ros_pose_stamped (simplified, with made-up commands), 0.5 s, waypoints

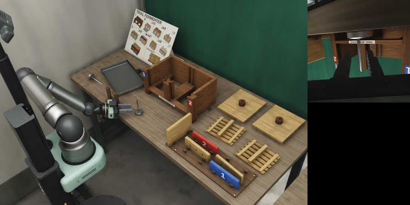R 422 99 40, 83 -52 -20, 53 85 0, 30. Base. Camera -274 -1039 1234, 46 60 -66, 74 -66 -9
pose: {position: {x: 0.4224, y: 0.0994, z: 0.0405}, orientation: {x: 0.213, y: 0.746, z: -0.173, w: 0.607}}
gripper: {position: 0.0299}
base: {forward: 0.0000, left: 0.0000, turn_left: 0.000}

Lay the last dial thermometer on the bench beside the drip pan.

pose: {position: {x: 0.4601, y: 0.0770, z: 0.0315}, orientation: {x: 0.221, y: 0.745, z: -0.179, w: 0.604}}
base: {forward: -0.0001, left: 0.0006, turn_left: 0.000}
